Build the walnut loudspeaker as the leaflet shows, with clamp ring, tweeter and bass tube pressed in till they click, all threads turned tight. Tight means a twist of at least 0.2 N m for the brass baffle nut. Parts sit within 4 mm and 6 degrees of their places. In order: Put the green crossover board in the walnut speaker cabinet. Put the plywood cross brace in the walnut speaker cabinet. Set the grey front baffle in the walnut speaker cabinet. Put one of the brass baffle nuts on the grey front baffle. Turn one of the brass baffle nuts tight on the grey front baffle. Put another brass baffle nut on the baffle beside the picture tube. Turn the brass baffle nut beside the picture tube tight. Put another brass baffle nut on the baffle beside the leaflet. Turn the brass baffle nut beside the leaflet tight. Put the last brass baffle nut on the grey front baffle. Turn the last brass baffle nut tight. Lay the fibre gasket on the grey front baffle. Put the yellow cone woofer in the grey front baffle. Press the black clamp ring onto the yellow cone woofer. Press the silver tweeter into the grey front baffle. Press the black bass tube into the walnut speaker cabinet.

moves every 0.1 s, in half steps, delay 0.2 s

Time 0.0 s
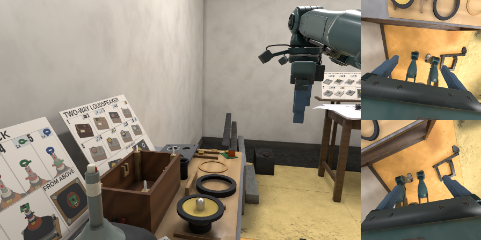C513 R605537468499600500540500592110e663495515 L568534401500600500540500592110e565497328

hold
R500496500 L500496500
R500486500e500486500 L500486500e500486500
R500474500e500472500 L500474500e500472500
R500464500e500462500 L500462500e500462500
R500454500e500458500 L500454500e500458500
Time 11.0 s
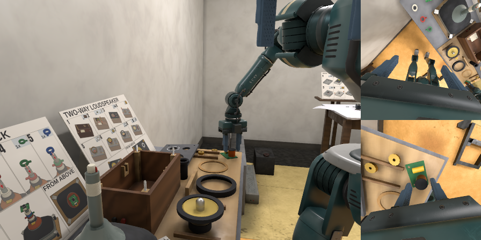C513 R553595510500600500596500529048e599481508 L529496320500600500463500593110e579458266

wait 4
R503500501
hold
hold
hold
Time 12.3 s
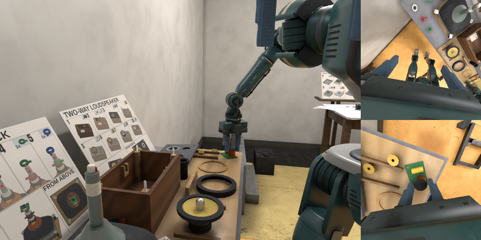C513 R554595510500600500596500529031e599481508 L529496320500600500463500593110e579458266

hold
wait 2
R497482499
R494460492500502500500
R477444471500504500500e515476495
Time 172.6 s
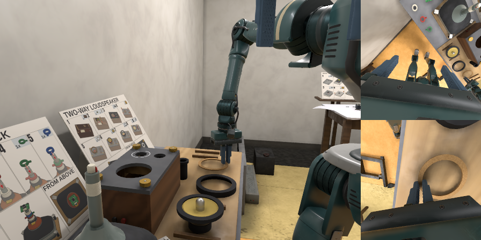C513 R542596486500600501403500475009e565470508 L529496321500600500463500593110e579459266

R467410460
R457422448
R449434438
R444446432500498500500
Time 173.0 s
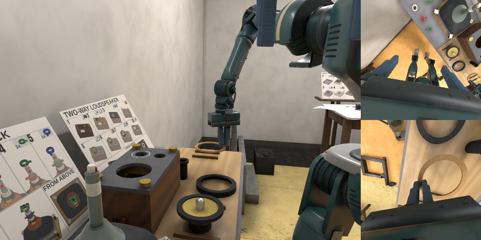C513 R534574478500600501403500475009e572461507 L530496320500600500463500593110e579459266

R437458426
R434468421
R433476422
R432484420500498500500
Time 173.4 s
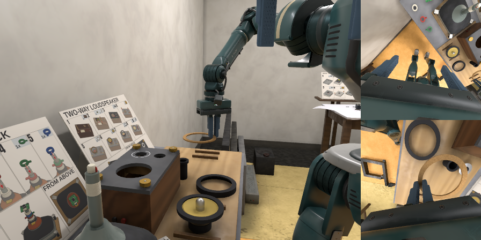C513 R523565464500600501403500475009e565469507 L530496320500600500463500593110e579459266

R431490418
R431494418
R432498420
R431504418
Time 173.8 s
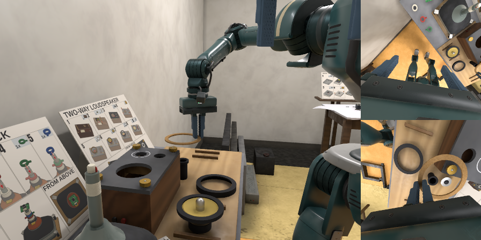C513 R508561446500600501403501474009e547485502 L529496320500600500463500593110e579459266

R431506418501498502500e419556435
R432508420
R433510422
R442512433
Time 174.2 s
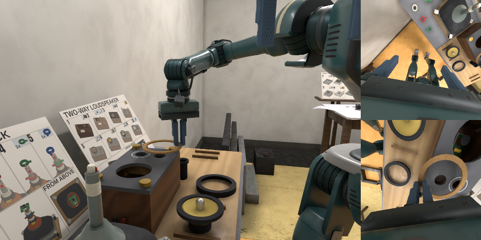C513 R492562428500600501403501474009e529498489 L529496320500600500463500593110e579459266

R452512443
R466510459
R480506474
R490502489
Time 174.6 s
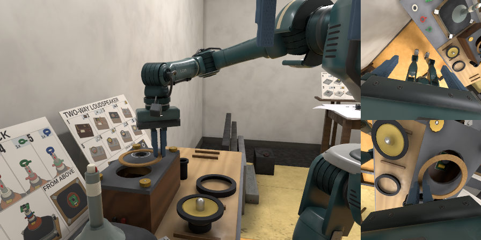C513 R480565414500600501403501474009e519505476 L529496320500600500463500593110e579459266

hold
hold
hold
hold
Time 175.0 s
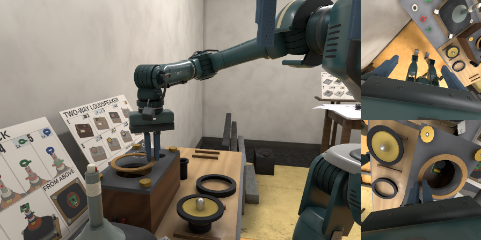C513 R478565412500600501403500474009e519505474 L529496320500600500463500593110e579459266

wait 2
R502512499498500501500
R502522499
R500522500
R499516498
R499512498
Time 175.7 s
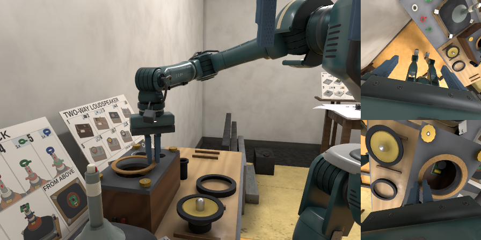C513 R479568412500600501403500474009e519506474 L529496320500600500463500593110e579459266

R500512500
hold
hold
R500502500499500498513
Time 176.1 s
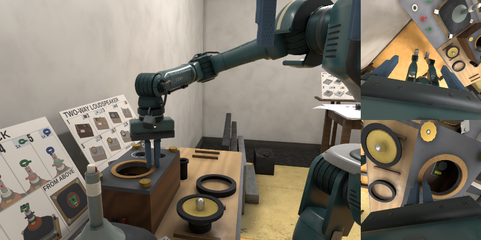C513 R478571412499600500404500474009e519507474 L530496320500600500463500593110e579459266

hold
hold
hold
R503502501
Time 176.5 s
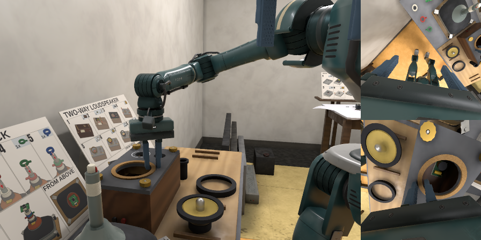C513 R478571411500600500403500474022e519507474 L529496320500600500463500593110e579459266

hold
hold
R507484496500498500500
R519468488500496500520
R542468473500490500500
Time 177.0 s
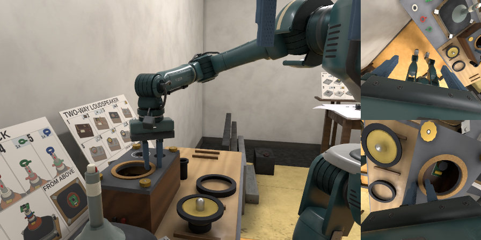C513 R479570411500600500404500473022e519507474 L529496320500600500463500593110e579459266

R565480459500484500500
R576494451500482500500
R580508450500482500500
R575522454500482500500
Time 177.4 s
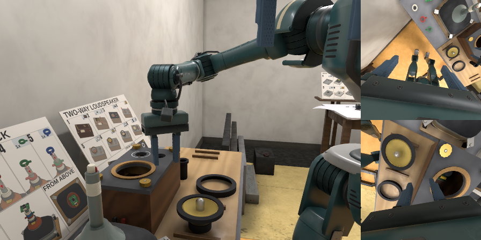C513 R492565403500600500407500463042e518507473 L529496320500600500463500593110e579459266

R568534458500484500500
R551542468499488498500
R534544479499492498500
R516534488500496500500
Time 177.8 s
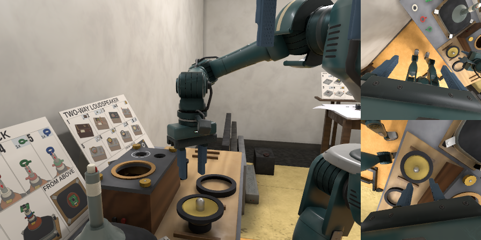C513 R507573393500600500412500452042e518513468 L529496320500600500463500593110e579459266

R506524495e499504494
R502512499
hold
hold
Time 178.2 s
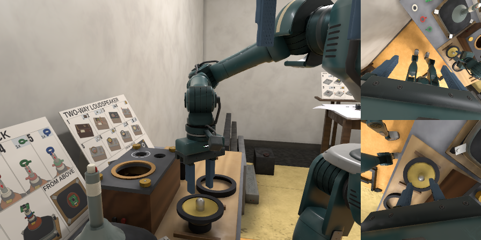C513 R508577392500600500413500451042e518515466 L529496320500600500463500593110e579459266

hold
hold
R499520498
R498540496
R498544496
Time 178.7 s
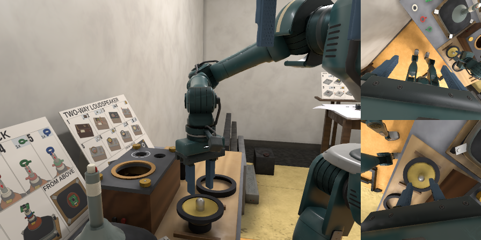C513 R508579392500600500413500451042e518516466 L530496320500600500463500593110e579459266

R499538498
R499528498
R500518500
R500508500
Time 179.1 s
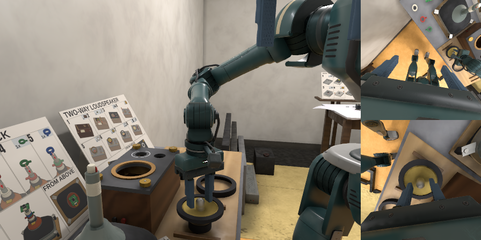C513 R508587391500600500413500451042e519519464 L529496320500600500463500593110e579459266

hold
hold
R500500500500500500460
R500500500500500500460
R500500500500500500461
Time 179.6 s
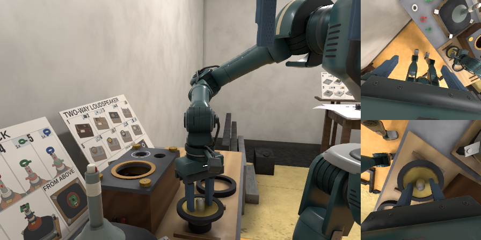C513 R508589391500600500413500451042e519519464 L529496320500600500463500593110e579459266

hold
hold
hold
hold
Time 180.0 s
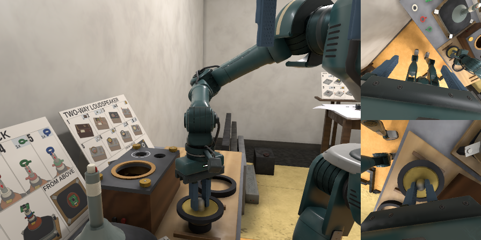C513 R508589391500600500413500451021e519519464 L529496320500600500463500593110e579459266

hold
R498482501
R498460501
R497430499
R495406503
R481394507501498502500
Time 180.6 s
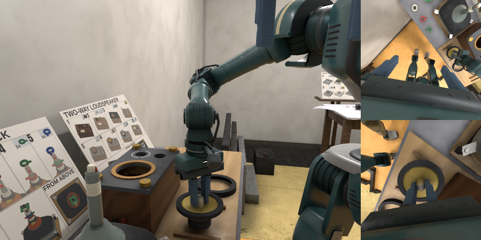C513 R508581392500600500413500451021e518517465 L529496320500600500463500593110e579459266

R466400512
R449410518
R432422525e488454512
R419440531
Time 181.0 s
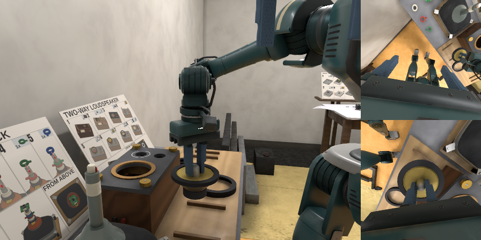C513 R502562394500600500413500450021e516508468 L529496320500600500463500593110e579459266

R409454533500498500500
R406472535
R407488532501498502500
R417502530
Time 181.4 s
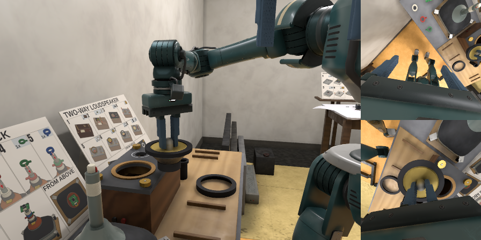C513 R484550401500600500413501450021e514501469 L529496320500600500463500593110e579459266

R432512525
R456518515499500503500
R478516506
R494510501
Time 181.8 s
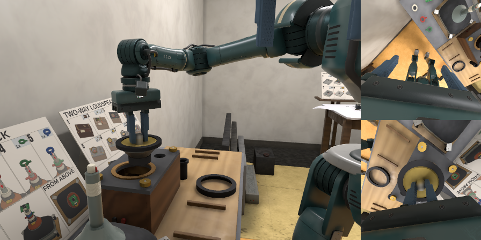C513 R467552408500600501414500449021e513501467 L529496320500600500463500593110e579459266

R500502500
hold
hold
hold
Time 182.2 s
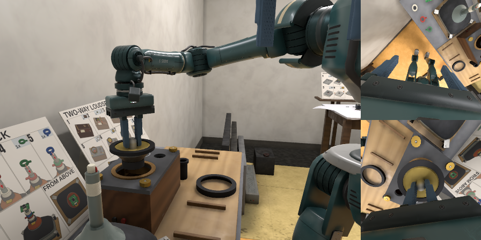C513 R466554408499600501414500449021e513502467 L529496320500600500463500593110e579459266

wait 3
R501516502
R501536502499500498500
R501542502
R500538500
R500530500
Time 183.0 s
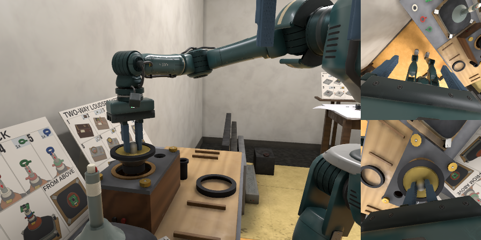C513 R466560408500600500414501449021e513504466 L529496320500600500463500593110e579459266

R500522500
R500516500
R500514500
R500506500
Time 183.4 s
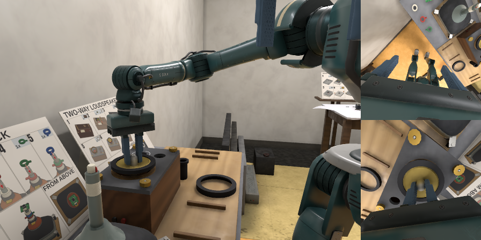C513 R466567408500600500414500449021e514506466 L529496320500600500463500593110e579459266

hold
hold
R502502499500500500513
hold
hold
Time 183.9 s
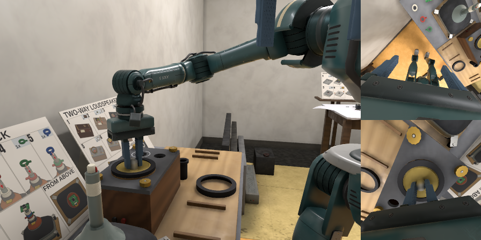C513 R466568408500600500414500449021e514507466 L529496320500600500463500593110e579459266

hold
hold
hold
R501474502
R504448505500500500530
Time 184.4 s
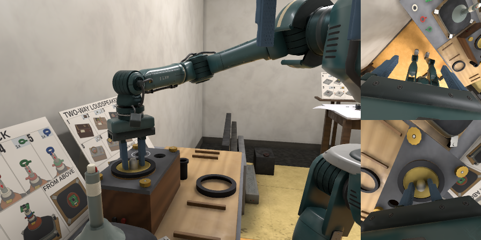C513 R466569408500600500414500449034e514507465 L529496320500600500463500593110e579459266

R531442518
R564454535
R585480550
R595506553
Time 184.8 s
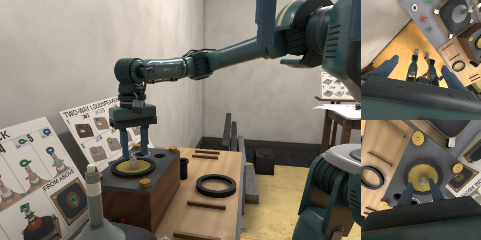C513 R471559411500600500414500449049e517503473 L529496320500600500463500593110e579459266

R594522552499502498500
R594530552
R592538551
R591544549501502497500
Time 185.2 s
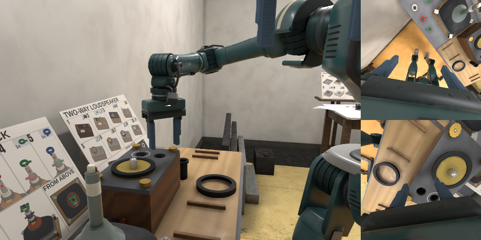C513 R491560422499600500413499450064e529499489 L529496320500600500463500593110e579459266

R588550548
R583556546
R577564543
R568570538500502500500
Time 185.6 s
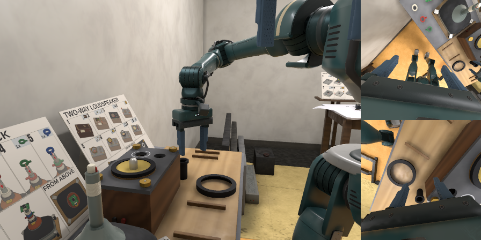C513 R513572434500600500413500450064e541493499 L529496320500600500463500593110e579459266

R552570528
R534566519
R518552509
R506532504
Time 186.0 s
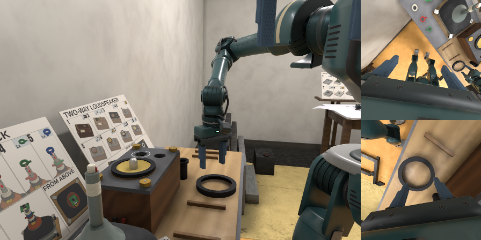C513 R524585440500600500413500451064e545493501 L530496320500600500463500593110e579459266

R503516501
hold
R500500500
hold
